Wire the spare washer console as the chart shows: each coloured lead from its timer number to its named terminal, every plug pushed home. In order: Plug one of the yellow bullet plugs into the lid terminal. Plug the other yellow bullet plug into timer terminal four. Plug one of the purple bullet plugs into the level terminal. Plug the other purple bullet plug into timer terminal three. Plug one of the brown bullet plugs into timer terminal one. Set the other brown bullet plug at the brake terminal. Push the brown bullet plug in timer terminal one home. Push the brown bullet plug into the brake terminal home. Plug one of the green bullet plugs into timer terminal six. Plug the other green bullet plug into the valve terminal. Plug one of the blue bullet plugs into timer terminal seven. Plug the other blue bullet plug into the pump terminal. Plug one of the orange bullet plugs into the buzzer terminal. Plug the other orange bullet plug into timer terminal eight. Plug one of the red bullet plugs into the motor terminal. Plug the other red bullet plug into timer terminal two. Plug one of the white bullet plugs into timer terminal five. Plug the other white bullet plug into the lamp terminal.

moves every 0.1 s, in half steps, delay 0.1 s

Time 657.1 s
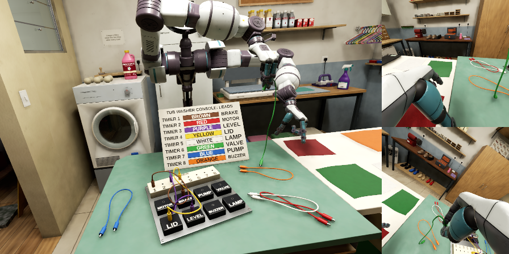C521 R577541474501600500512500401000t520546653i524573655m509556579e460463491 L617614495459587472443500582085t522514652i521371653m509446593e659528634

hold
hold
hold
hold
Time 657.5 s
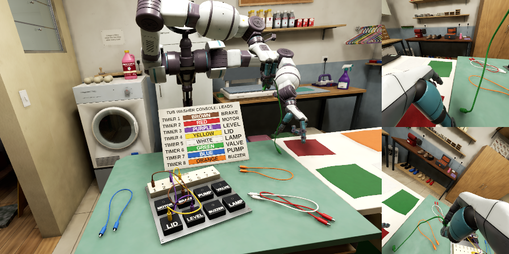C521 R577541474501600500512500401000t520546653i524573655m509556579e460463491 L617614495459587472443500582085t522514652i521371653m509446593e659528634

hold
hold
hold
hold
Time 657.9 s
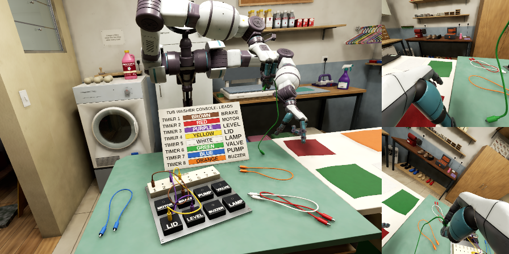C521 R577541474501600500512500401000t520546653i524573655m509556579e460463491 L617614495459587472443500582085t522514652i521371653m509446593e659528634

hold
hold
hold
hold
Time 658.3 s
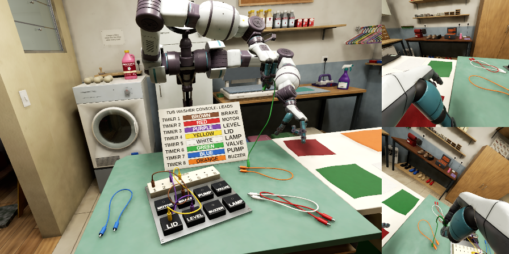C521 R577541474501600500512500401000t520546653i524573655m509556579e460463491 L617614495459587472443500582085t522514652i521371653m509446593e659528634

hold
hold
hold
hold
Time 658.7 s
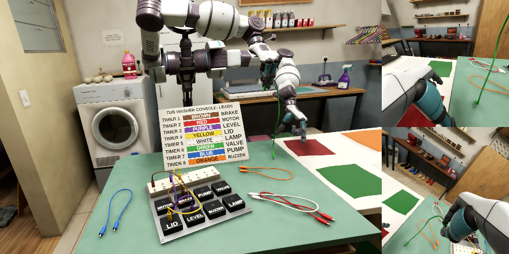C521 R577541474501600500512500401000t520546653i524573655m509556579e460463491 L617614495459587472443500582085t522514652i521371653m509446593e659528634

hold
hold
hold
hold
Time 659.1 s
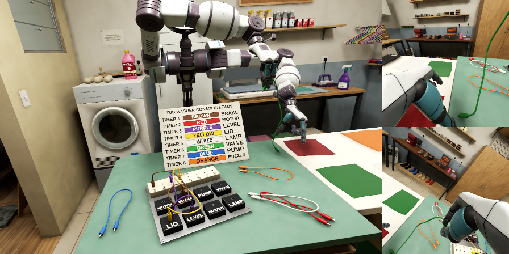C521 R577541474501600500512500401000t520546653i524573655m509556579e460463491 L617614495459587472443500582085t522514652i521371653m509446593e659528634

hold
hold
Rt504520493
hold
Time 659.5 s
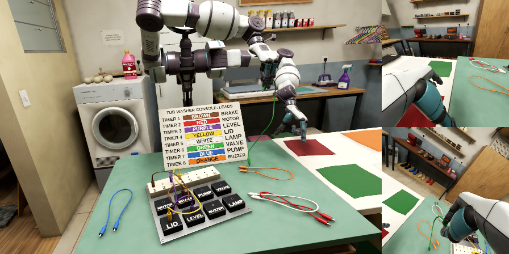C521 R577541474501600500512500401000t520546653i524573655m509556579e460463491 L617614495459587472443500582085t522514652i521371653m509446593e659528634

hold
hold
hold
hold
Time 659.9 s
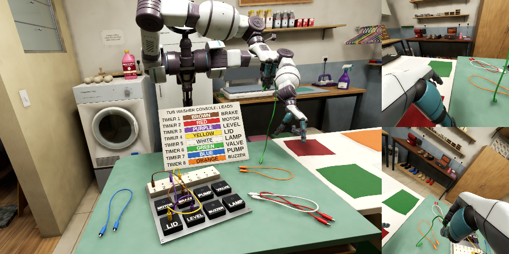C521 R577541474501600500512500401000t521546653i524573655m509556579e460463491 L617614495459587472443500582085t522514652i521371653m509446593e659528634

hold
hold
hold
hold
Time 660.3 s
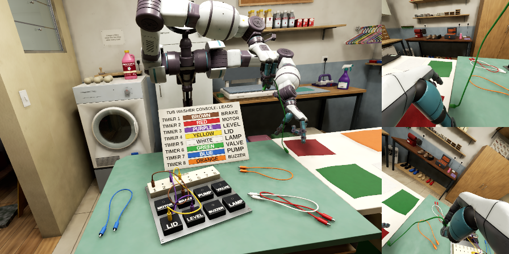C521 R577541474501600500512500401000t521546653i524573655m509556579e460463491 L617614495459587472443500582085t522514652i521371653m509446593e659528634

hold
hold
hold
hold
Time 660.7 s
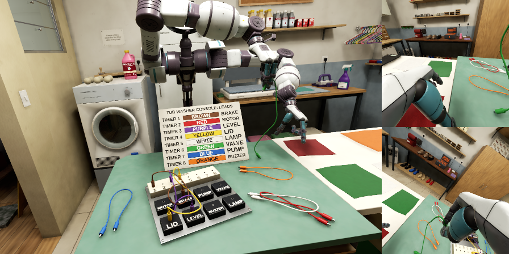C521 R577541474501600500512500401000t521546653i524573655m509556579e460463491 L617614495459587472443500582085t522514652i521371653m509446593e659528634

hold
hold
hold
hold
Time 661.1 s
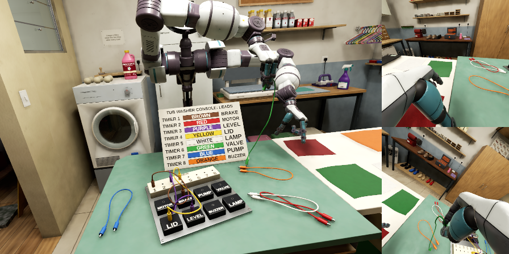C521 R577541474501600500512500401000t521546653i524573655m509556579e460463491 L617614495459587472443500582085t522514652i521371653m509446593e659528634

hold
hold
hold
hold
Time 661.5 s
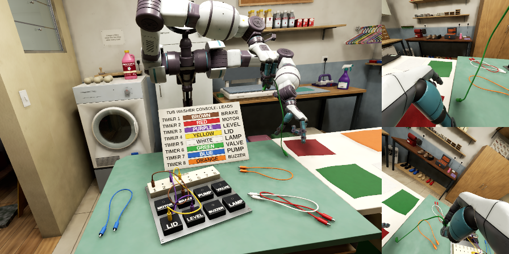C521 R577541474501600500512500401000t521546653i524573655m509556579e460463491 L617614495459587472443500582085t522514652i521371653m509446593e659528634

hold
hold
hold
hold
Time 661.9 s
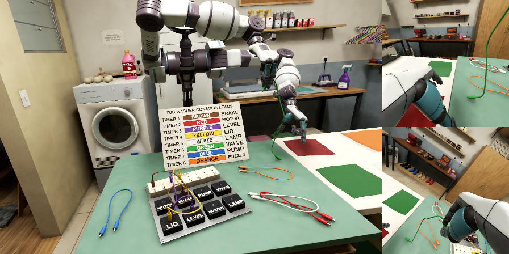C521 R577541474501600500512500401000t521546653i524573655m509556579e460463491 L617614495459587472443500582085t522514652i521371653m509446593e659528634

hold
R500506500
R500514502
R500518502
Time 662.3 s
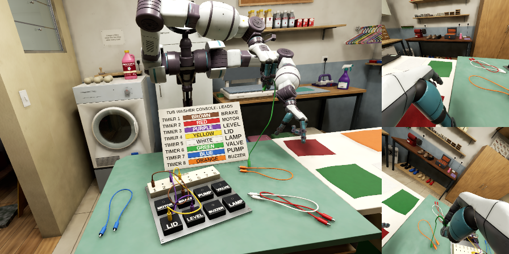C521 R577542474501600500512500401000t521546653i524573655m509556579e460464491 L617614495459587472443500582085t522514652i521371653m509446593e659528634

R500518500
R500518498
R500516500
R500510500
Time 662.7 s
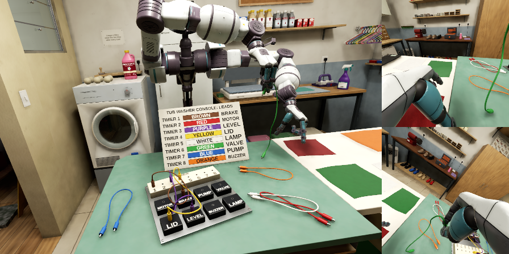C521 R577545474501600500512500401000t521546653i524573655m509556579e461466490 L617614495459587472443500582085t522514652i521371653m509446593e659528634

hold
hold
hold
hold
